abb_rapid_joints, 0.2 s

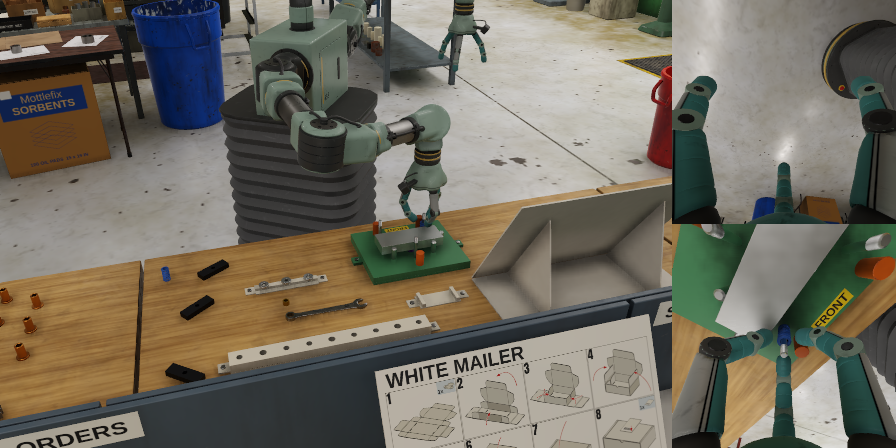R joints 86 55 -93 116 -127 103 79, 437 -273 66, -1 0 -100, -63 77 0, 28, tips 0 -22 146, 19 11 147, -19 11 147. L joints -10 120 5 106 -89 91 -100, 375 476 234, 0 0 -100, 0 -100 0, 142, tips 0 82 147, 71 -41 147, -71 -41 147. Torso joints 371. Base. Camera 684 -1477 788, -31 80 -52, 94 35 -3
T_ROB_R: MoveAbsJ [86.1,55.4,-92.7,115.6,-126.8,103.4,78.8], vmax, fine, tool0;
T_ROB_R: g_MoveTo 28.5;
T_ROB_R: Set_thumb [0.0,-22.1,146.2];
T_ROB_R: Set_index [19.5,11.2,146.7];
T_ROB_R: Set_middle [-19.3,10.7,146.9];
T_ROB_L: MoveAbsJ [-10.0,120.5,5.0,106.3,-89.3,91.0,-100.0], vmax, fine, tool0;
T_ROB_L: g_MoveTo 142.1;
T_ROB_L: Set_thumb [0.0,82.0,146.6];
T_ROB_L: Set_index [71.1,-41.0,146.5];
T_ROB_L: Set_middle [-71.1,-41.0,146.5];
Set_torso [370.5];
Set_base [0.0,0.0,0.0];

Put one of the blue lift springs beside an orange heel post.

T_ROB_R: MoveAbsJ [86.1,55.3,-92.7,115.5,-126.7,103.4,78.8], vmax, fine, tool0;
T_ROB_R: g_MoveTo 32.0;
T_ROB_R: Set_thumb [0.0,-25.1,147.0];
T_ROB_R: Set_index [19.9,11.6,146.7];
T_ROB_R: Set_middle [-19.7,11.0,146.9];
T_ROB_L: MoveAbsJ [-10.0,120.5,5.0,106.2,-89.2,91.0,-100.0], vmax, fine, tool0;
Set_base [0.0,0.1,0.0];
